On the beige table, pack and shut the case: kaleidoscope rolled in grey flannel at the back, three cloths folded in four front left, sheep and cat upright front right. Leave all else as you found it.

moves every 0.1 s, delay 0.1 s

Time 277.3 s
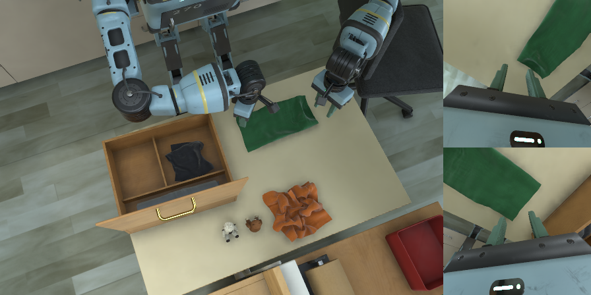C570 R524786377502600493457494410047e448732365 L584778379498599483430510570040e622722455

R501501497502517499504 L502498482499490502500
R502502497502517499500e502502501 L501498481499490503503
R502503497502517500500 L500498480499490503500
R501503497502517500500 L500498480499490502500
R501504497502516499503 L500499481499491502500
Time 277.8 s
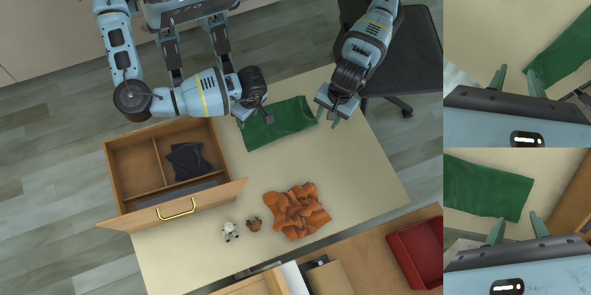C570 R525787375501600497430498429051e449734366 L585776369496598481417507556043e618723448

R501504496501516499500 L499499480499491502500e492498487
R501505496501517499500 L499499480499490503500e491497485
R502507496502517499500 L499499479498489503503
R501511495502516499500 L499501478498488503500
R501520495502515499500e499509502 L499502479499488503500
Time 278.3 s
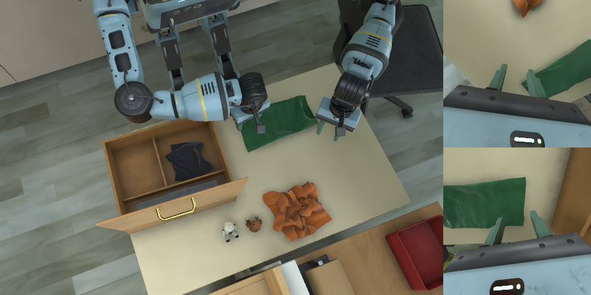C570 R526790373502600499411501454054e449738366 L584776357495598479408503538046e613723441

R500528496501514499500 L498504481499489503500
R500526497500508500500 L499503488499493502500
R500521499 L500502496
R500514500 L500500499
R500509501
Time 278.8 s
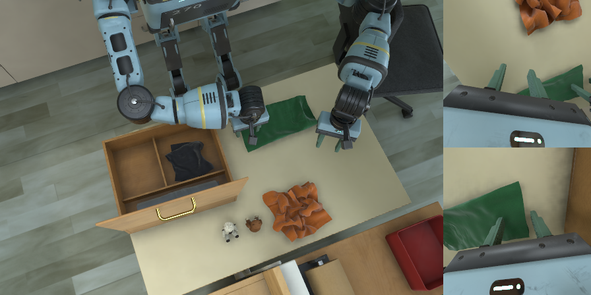C570 R526803372502600501405502469054e448744368 L584777350494597477403500525046e610724437

R500505500
R500503500
R500502500
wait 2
R501503500500500500496
R503503501500500500490
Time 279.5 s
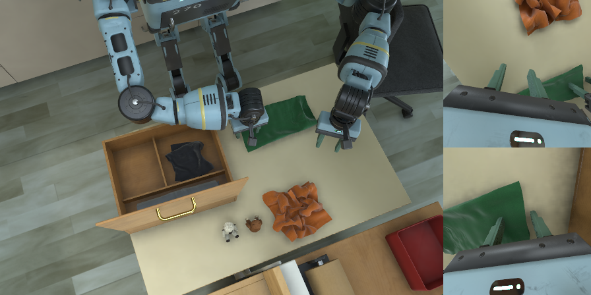C570 R526804372502600500405502469054e448744368 L584777350494597477403500526046e610724437

R504503501
R503503501500500500493
R503503501
R503503501500500500494
R504503501
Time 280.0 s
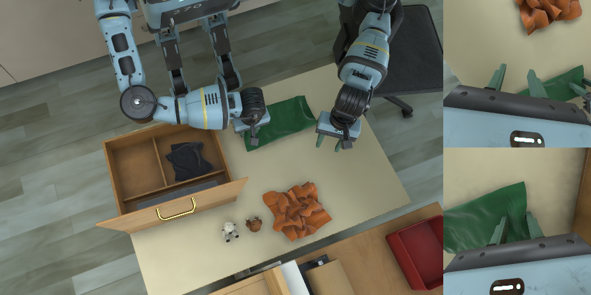C570 R528804372503600500405503469032e450745369 L584777351494597477403500526046e610724437

R503503501500500501494
R503503502
R503503502500500501494
R503503501
R503503501500500500494
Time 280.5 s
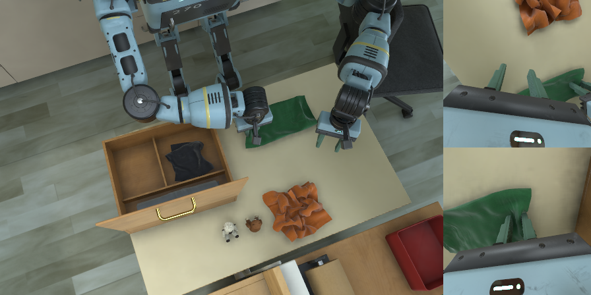C570 R529804373502600500405502469019e452744369 L584777350494597477403500526046e610724437

R503503501
R503503501500500500496
R504503502
R503503502500500501495
R502503501
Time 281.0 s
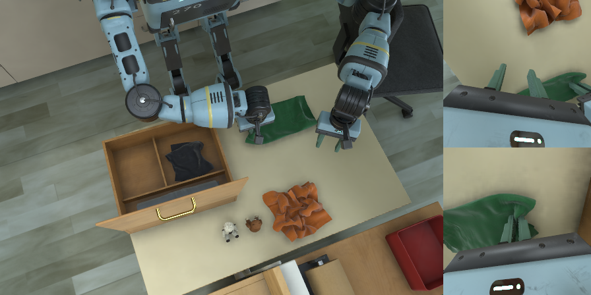C570 R531804373503600500405503469004e454745370 L584777350494597477403500526046e610724437

R502503501
hold
hold
hold
R499497500501500498500
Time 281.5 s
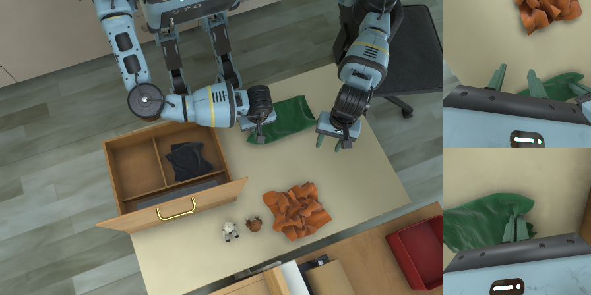C570 R532804374502600500405502469003e454744370 L584777350494597477403500526046e610724437

R498490499502500497500
R496482496502500496500e488491494
R494477495502500494500
R492475494502501493500
R490477493503500492500
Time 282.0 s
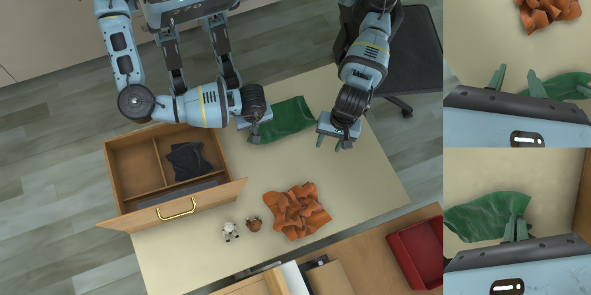C570 R529795372511599504405512470003e446741367 L584777350494597477403500526046e610724437

R488478492503500492500
R487479491503500493500
R486479491503500493500
R486479491503500494500
R485480491502500494500
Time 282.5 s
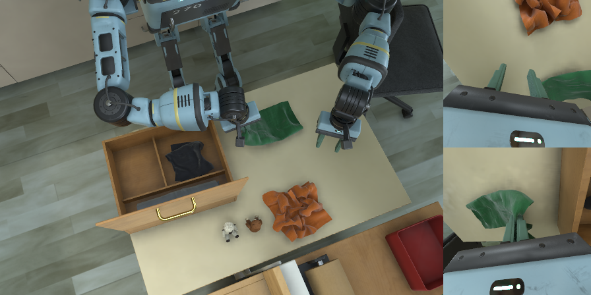C570 R522783367525596509408527471003e433739364 L584777350494597477403500526046e610724437

R484482491502500494500e474494498
R482485491502500494500
R482486491502500495500
R488492495
hold
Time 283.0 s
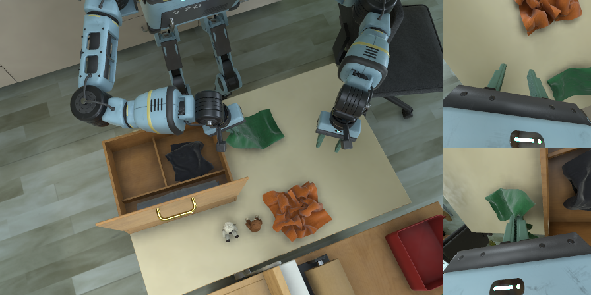C570 R513775362534593512411536472003e420737364 L584777350494597477403500526046e610724437

R500501500500500500500
hold
hold
hold
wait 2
R498495499501500499500
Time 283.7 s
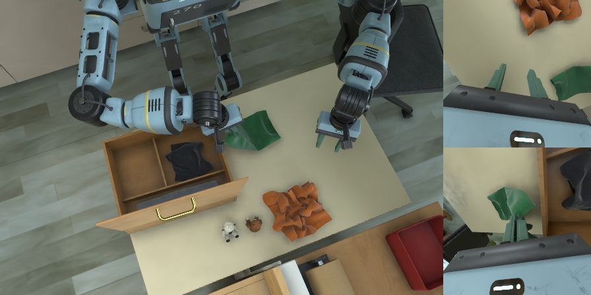C570 R513775362534593512411536472003e420738364 L584777350494597477403500526046e610724437

R494489497
R489484496501500498500
R486482495501500497500
R481484493
R479488492500499498500
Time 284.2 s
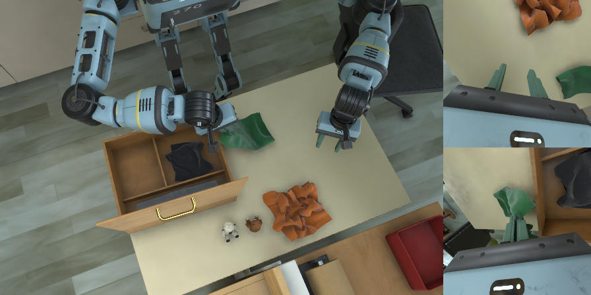C570 R508768360537592513412539473003e414735364 L584777350494597477403500526046e610724437

R477494492501499498500
R476499492501500499500
R476503492501500499500
R476506492e476500508
R477509493
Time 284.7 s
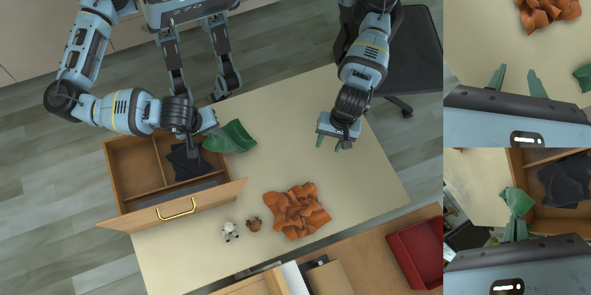C570 R495766356539591515414542473003e401735368 L584777350494597477403500526046e610724437

R479511493
R480514493
R480516493
R480518494
R480517494
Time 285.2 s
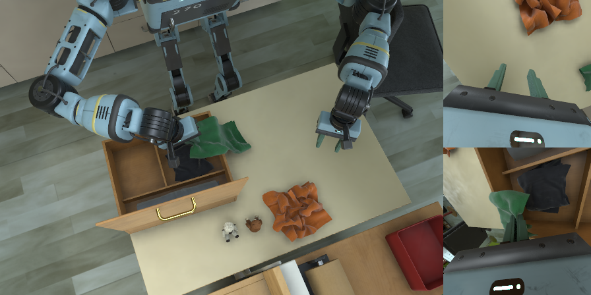C570 R484774352539591515414542473003e392738372 L584777350494597477403500526046e610724437

R479516493499501501500
R479516493499501502500
R479516494499500502500
R479514494499500502500
R478512493499500503500
